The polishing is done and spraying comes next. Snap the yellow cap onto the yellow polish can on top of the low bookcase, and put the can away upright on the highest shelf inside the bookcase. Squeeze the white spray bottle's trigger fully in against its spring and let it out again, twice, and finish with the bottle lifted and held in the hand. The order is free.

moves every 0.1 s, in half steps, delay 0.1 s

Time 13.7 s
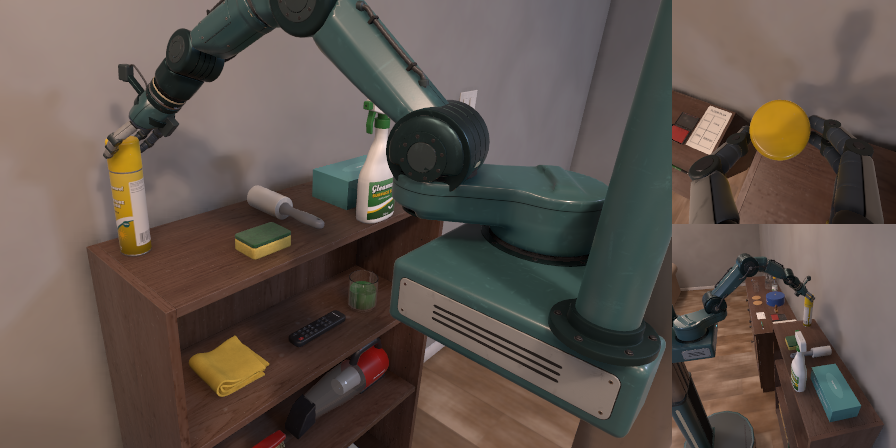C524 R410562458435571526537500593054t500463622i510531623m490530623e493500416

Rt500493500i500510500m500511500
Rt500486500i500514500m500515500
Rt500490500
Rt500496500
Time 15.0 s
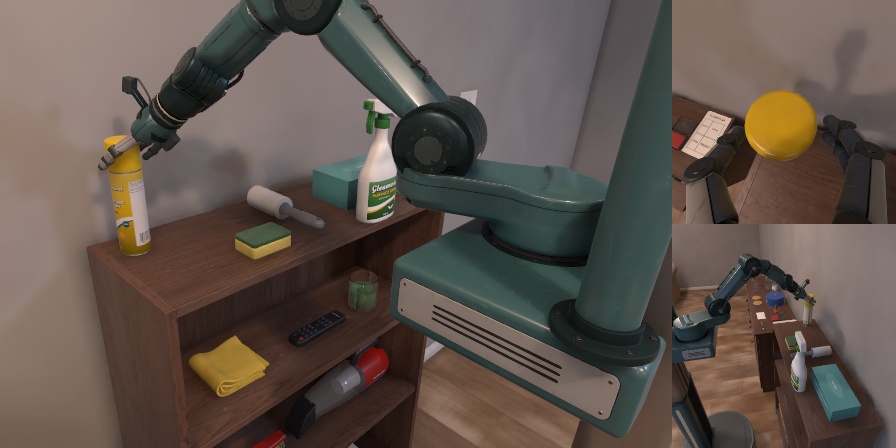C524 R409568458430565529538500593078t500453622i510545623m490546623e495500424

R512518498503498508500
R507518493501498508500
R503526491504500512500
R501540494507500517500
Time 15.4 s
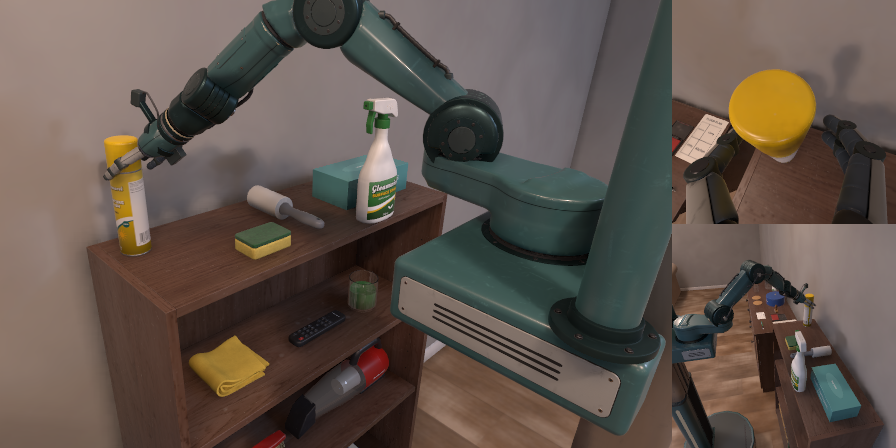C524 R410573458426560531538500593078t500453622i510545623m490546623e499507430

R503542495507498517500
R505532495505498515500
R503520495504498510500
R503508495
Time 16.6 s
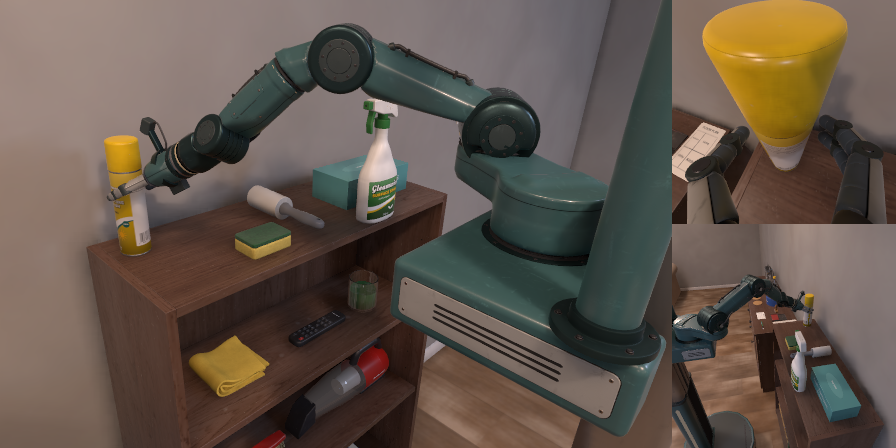C524 R410581457420550532537499593068t500458622i510540623m490541623e503519431

Rt500502500i500495500m500495500
Rt500503500i500495500m500495500
Rt500503500i500495500m500495500
Rt500503500i500495500m500495500
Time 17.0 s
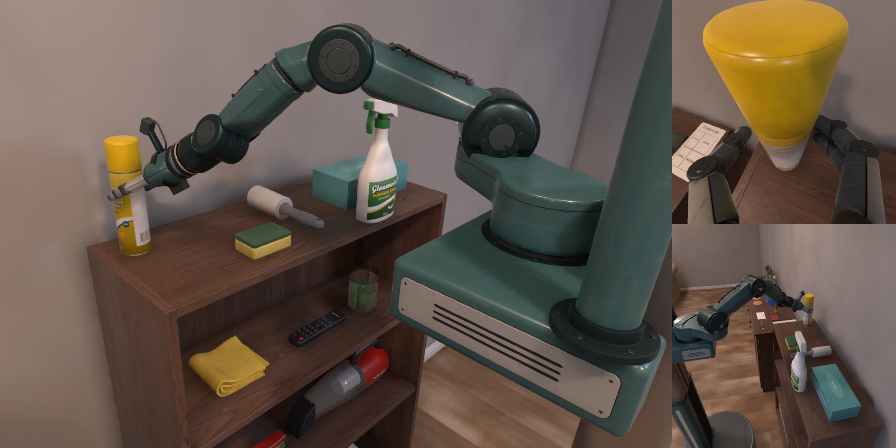C524 R410581457420551532537499593060t500461622i510535623m490535623e503519431

Rt500503500i500495500m500495500
Rt500503500i500499500m500495500
Rt500505500i500501500m500495500
Rt500505500i500501500m500495500
Rt500501500i500499500m500499500
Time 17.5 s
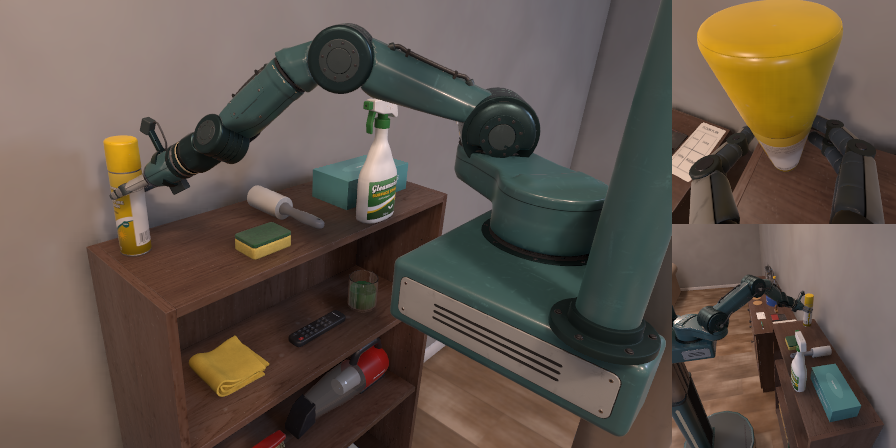C524 R410581457420551532537499593053t500465622i510534623m490531623e503519431

Rt500510499i500490499m500491499
Rt500521496i500482497m500482496
Rt500529492i500477495m500476494
Ri500479495
R508488499t500529491i500477494m500476493
R516468497
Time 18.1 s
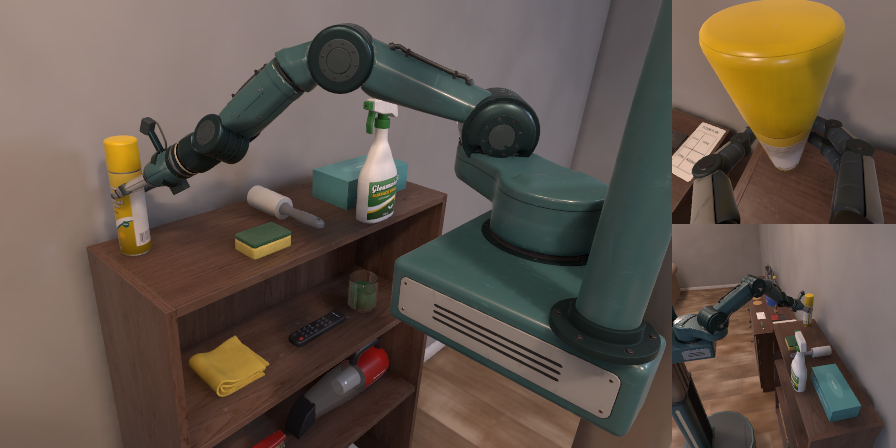C524 R410581457420551532537499593049t500467622i510531623m490530623e503518431

R530444497500500502500
R550426496500498502500
R572430494500496502500
R590452492500492500500
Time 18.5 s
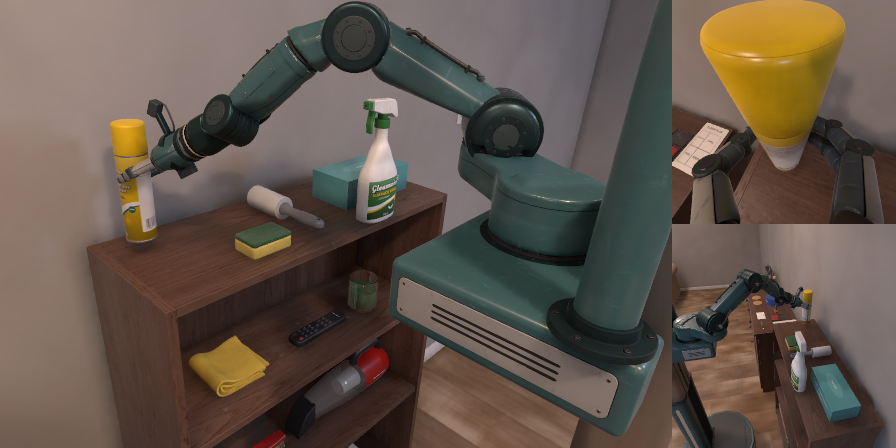C524 R416571456420550532536500593049t500467622i510531623m490530623e510510431

R602474490498490500500
R606488489498488500500
R606496489500488500500e603500487
R606498489500488500500e591488487
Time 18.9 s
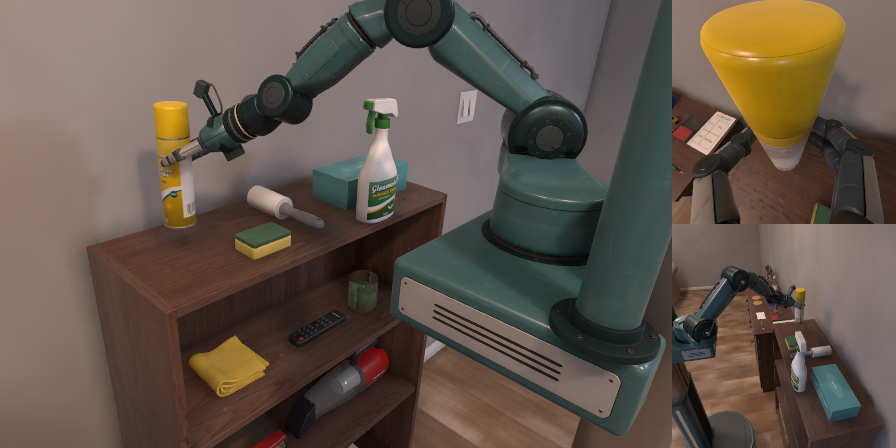C524 R439564454417550525529500596049t500467622i510531623m490530623e536503430

R605498487500488500500
R603500485500488500500
R603500485498488500500
R605498487498486498500
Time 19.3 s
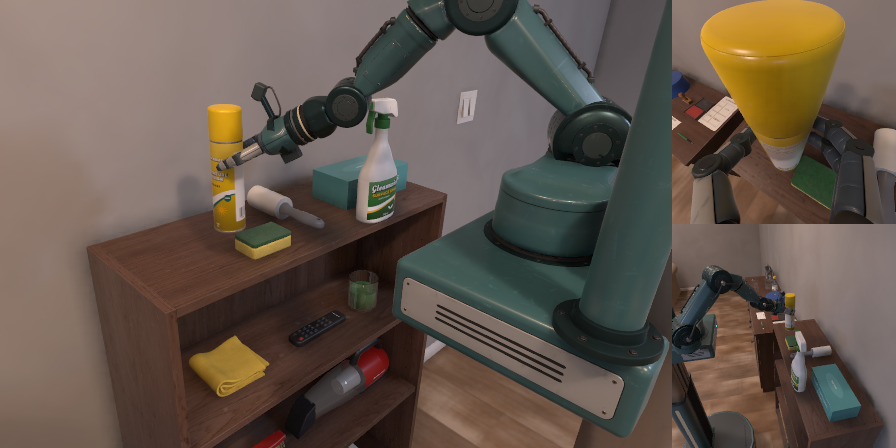C524 R462564451415550518521499598049t500467622i510531623m490530623e552495428

R605500487500486498500
R605502487500488500500
R602516490498488500500
R593538497498490500500
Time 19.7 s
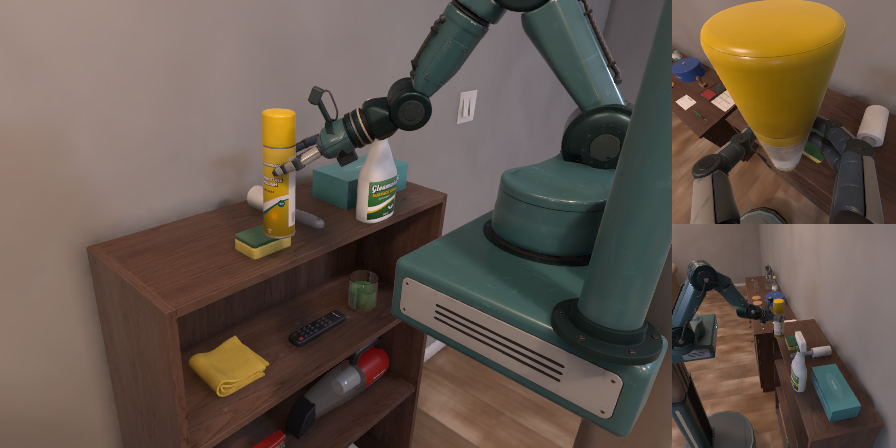C524 R485565448414550510512499599049t500467622i510531623m490530623e564490427

R574562504500492500500
R549582512
R531594515
R521600519e452578568
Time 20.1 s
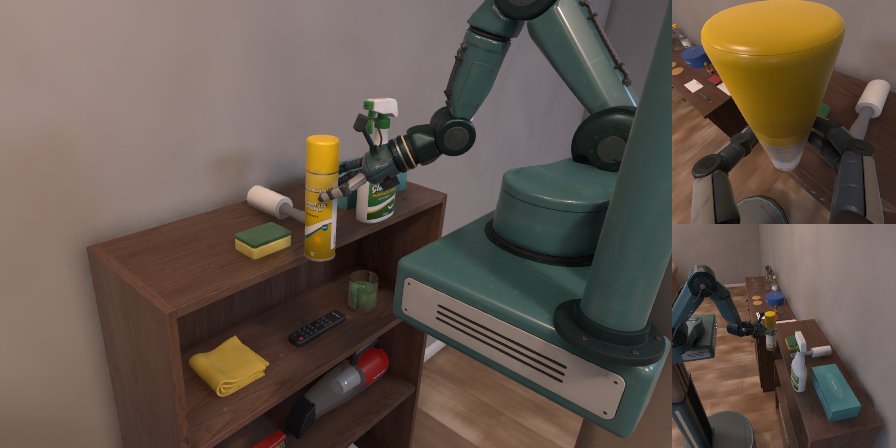C524 R499580450414550506507500600049t500467622i510531623m490530623e561499437

R519600519
R519600517e462592565
R521598517
R519598517
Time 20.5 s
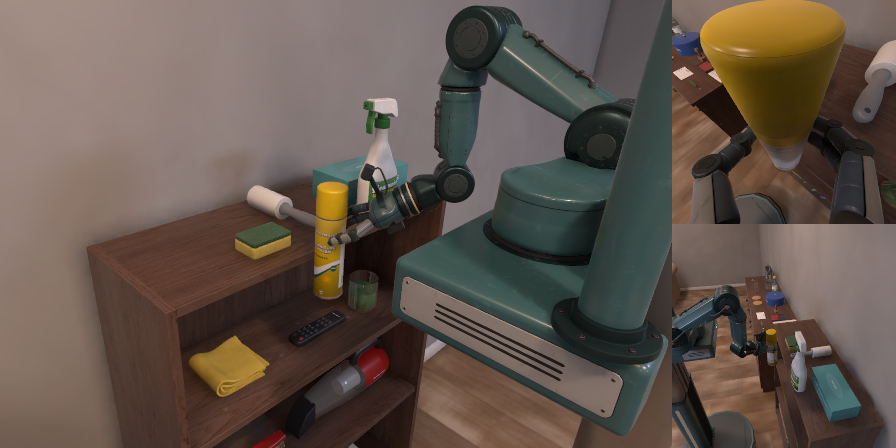C524 R503603454414550506507500600049t500467622i510531623m490530623e553520452

R519598515
R521598515
R521596517
R519596515
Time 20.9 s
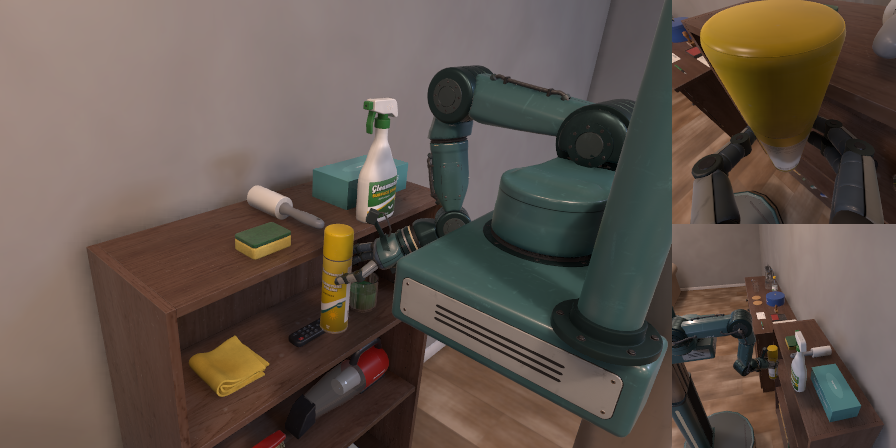C524 R507622458413550506507500600049t500467622i510531623m490530623e553537458

R519596515
R519592515
R516578514
R513556508e529552489
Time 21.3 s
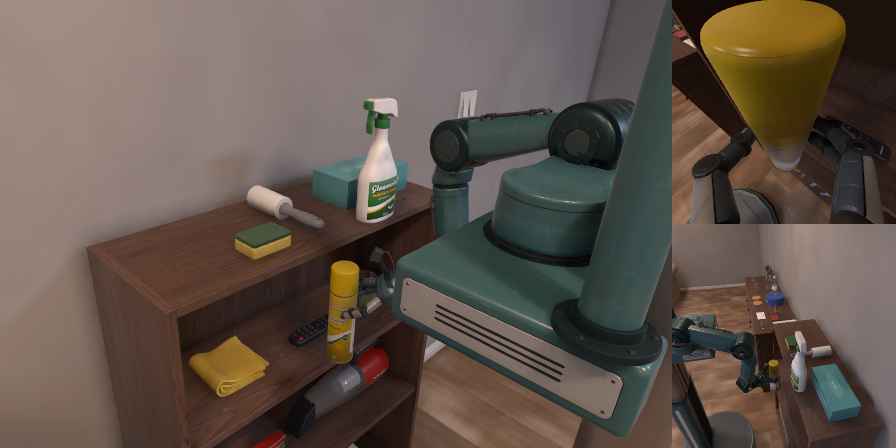C524 R511646462413550506507500600049t500467622i510531623m490530623e559562461

R509532505
hold
hold
R500498498
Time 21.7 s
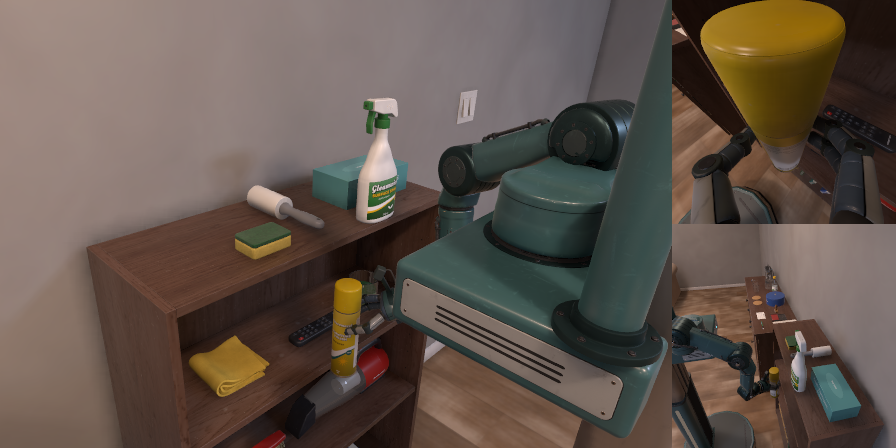C524 R512652463414550506507500600049t500467622i510531623m490530623e561566460

hold
hold
R500498498
R496498499
hold
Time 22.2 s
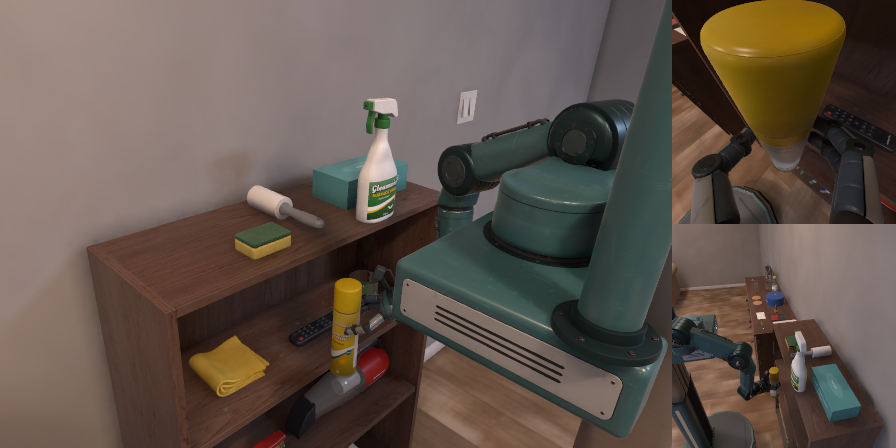C524 R512652463414550506507500600049t500467622i510531623m490530623e561566460

hold
hold
R483500505
R462504514
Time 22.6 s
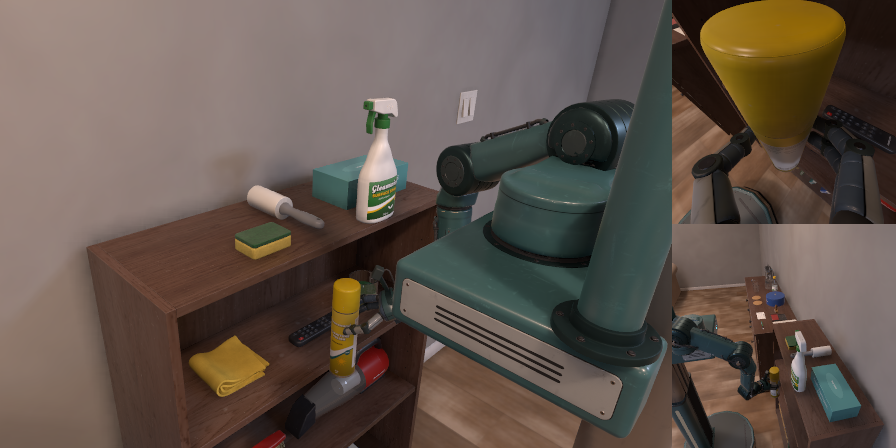C524 R511652463414550506507500600049t500467622i510531623m490530623e559567460

R441508526
R426510534
R419510535500500500500
R421510535e464524490
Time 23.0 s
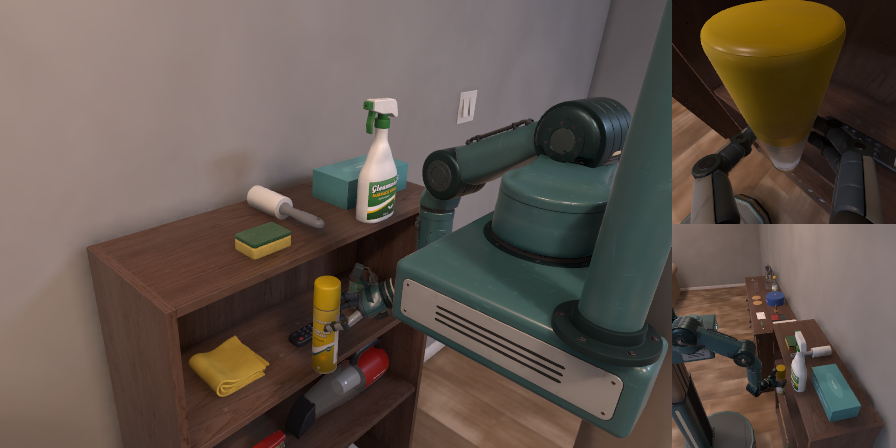C524 R497655470414550506507500600049t500467622i510531623m490530623e550570459

R434510529
R451510522
R472514513
R487514506
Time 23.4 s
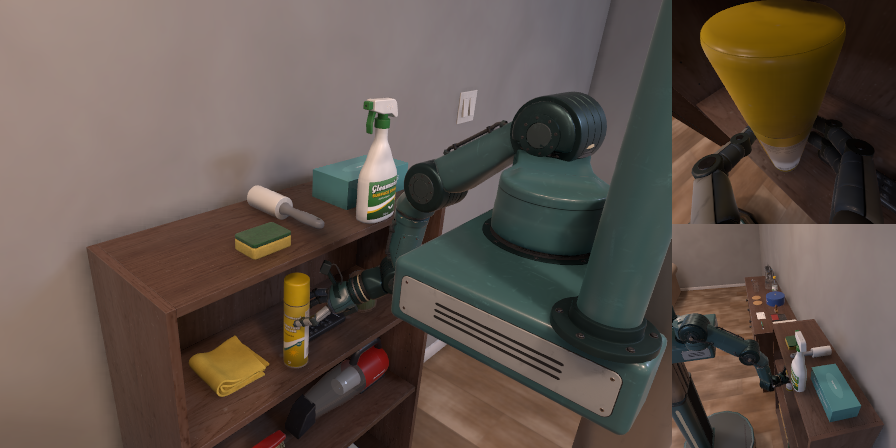C524 R484657475414550506506500600049t500467622i510531623m490530623e546574458

R496516503
R500516500
hold
hold
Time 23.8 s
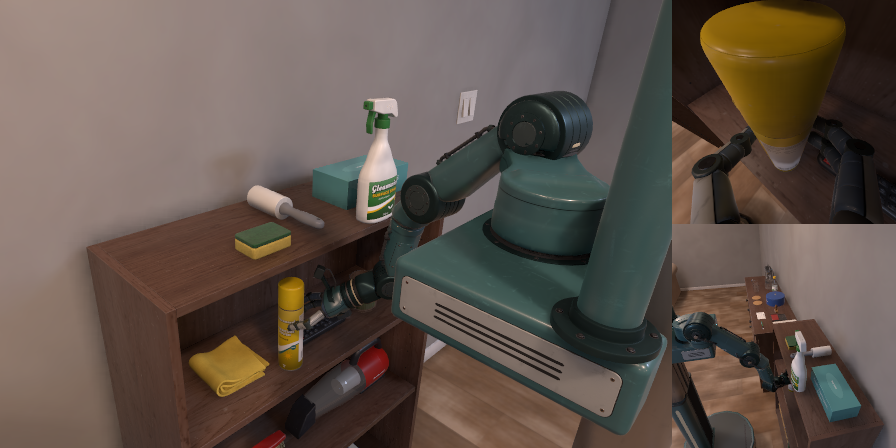C524 R482661476414550506507500600049t500467622i510531623m490529623e546580456

R502504498
R502508500
hold
R502506498
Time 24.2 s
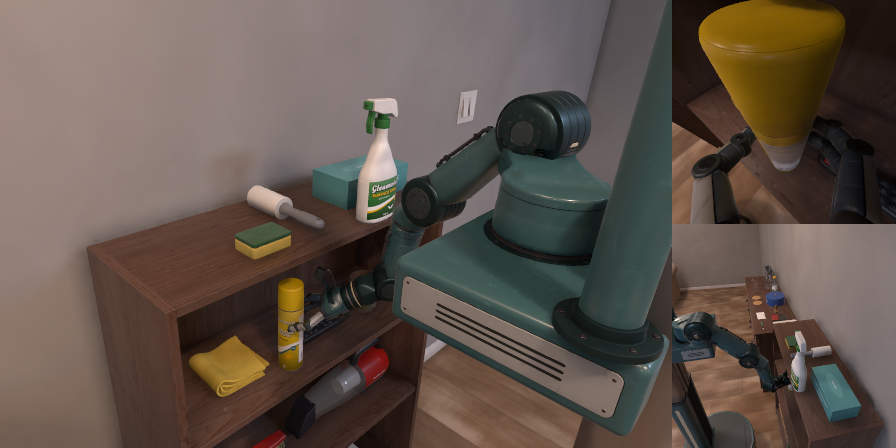C524 R482661476413549506507500600049t500467622i510531623m490529623e546580456

hold
hold
R502508498t500515497i500488498m500488498
Rt500501500i500500501m500500501
Rt500499500i500502500m500502500
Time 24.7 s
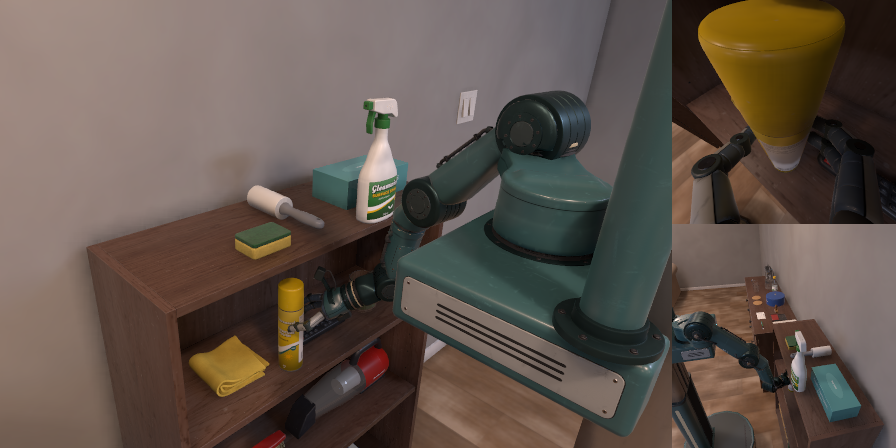C524 R482662476413549506507500600050t500466622i510531623m490529623e546581456

Rt500498500i500503500m500503500
Rt500497500i500503500m500503500
Rt500492500i500508500m500509500
Rt500484500i500515500m500517500
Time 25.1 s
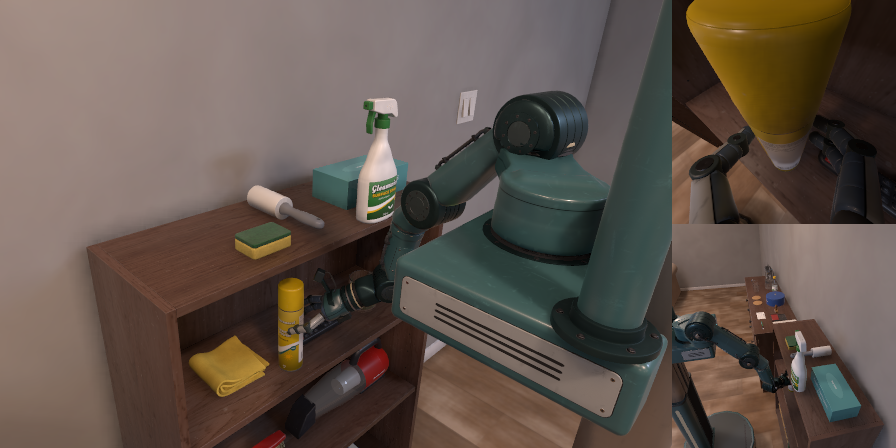C524 R482663476414550506507500600055t500464622i510534623m490532623e546581456

Rt500478500i500522500m500523500
Rt500481501i500522500m500523500
Ri500516499m500516499
Rt500494500
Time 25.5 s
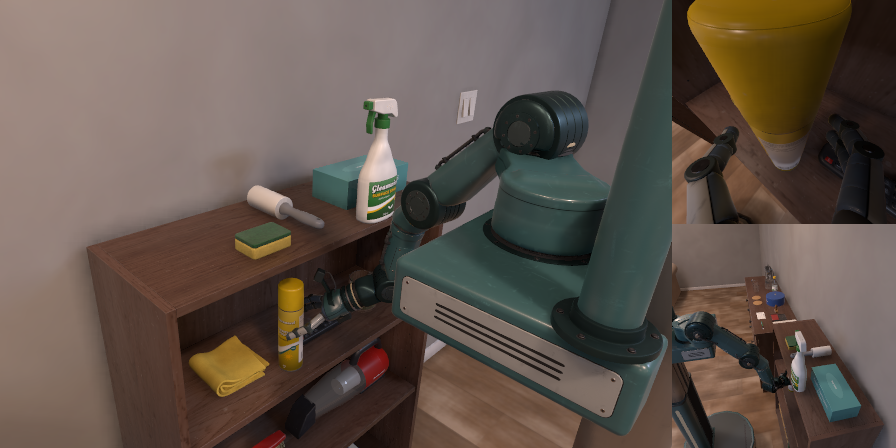C524 R482663476414550506507500600103t500440623i510558624m490558624e546581456

hold
hold
hold
R512496498
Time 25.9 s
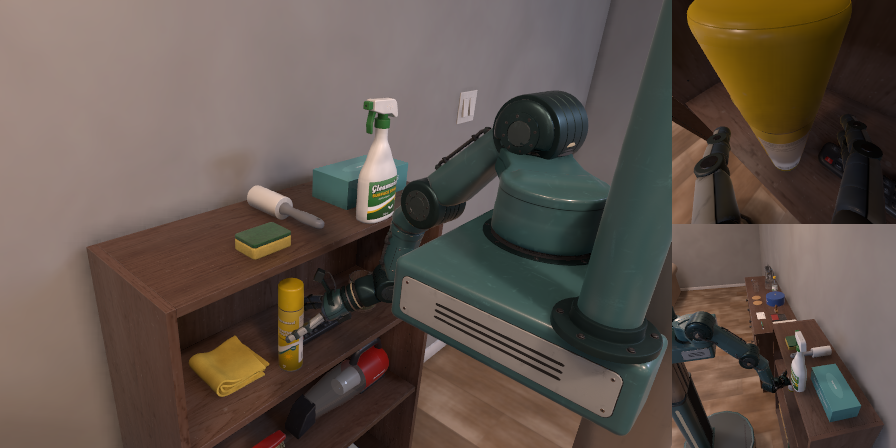C524 R482663476414550506507500600106t500437623i510562623m490562623e546581456

R534494497
R562492494
R588488492
R602486492
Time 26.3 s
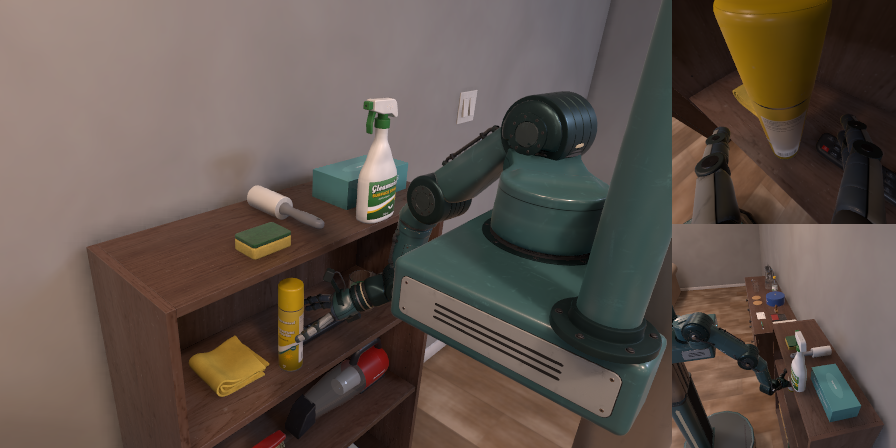C524 R492662476414550506507500600106t500437623i510563623m490562623e553577459

R606484491e576480518
R602474494500500502500e581472513
R593454497501502506500
R573432502501506508500
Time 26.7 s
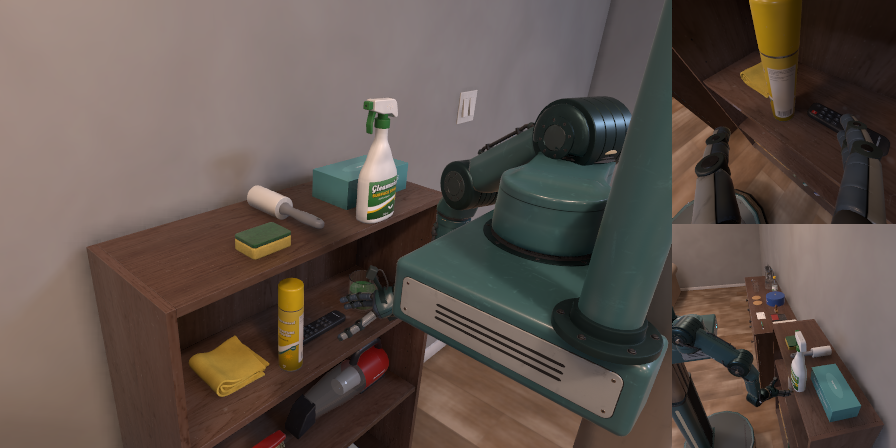C524 R515657475413549507508499600106t500437623i510563623m490562623e570570462

R550414510502508512500
R531402515502508514500
R523396517502510514500
R519394517503510516500
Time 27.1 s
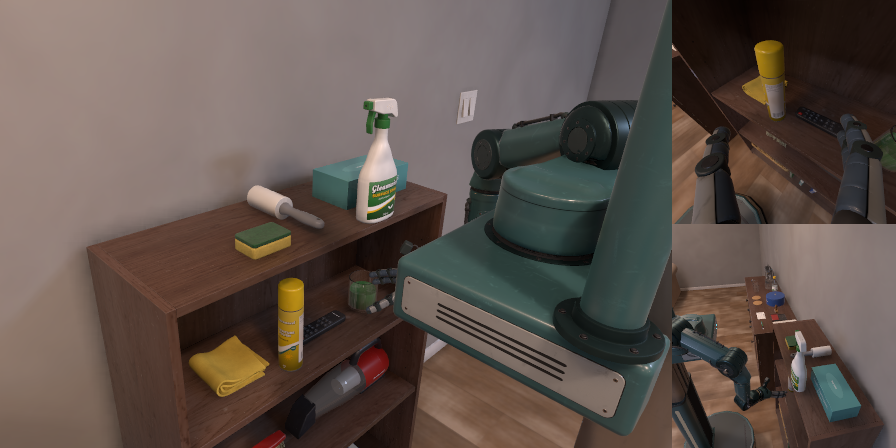C524 R526637477410542514515499599106t500437623i510563623m490562623e578554466

R519394515503510516500
R519396517503510516500
R519396517503510516500
R519394517503510516500
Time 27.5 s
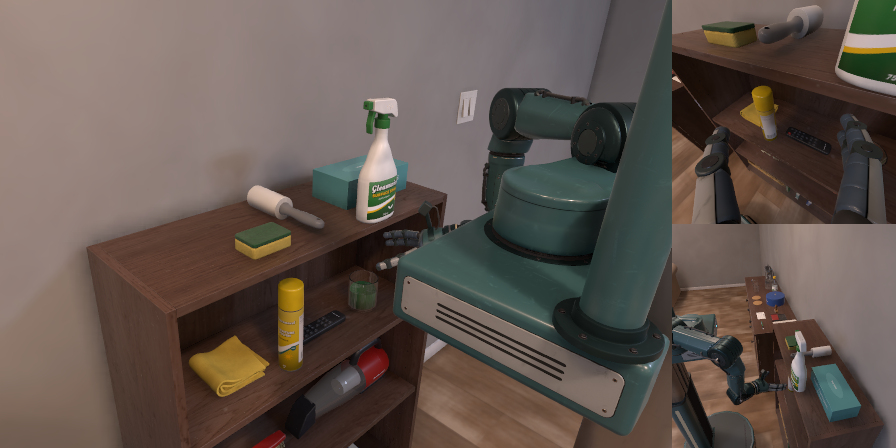C524 R531614481408532523523499597106t500437623i510563623m490562623e584537466

R519394517505512517500
R519396519505514517500
R519396519503518518500
R519396519503522518500
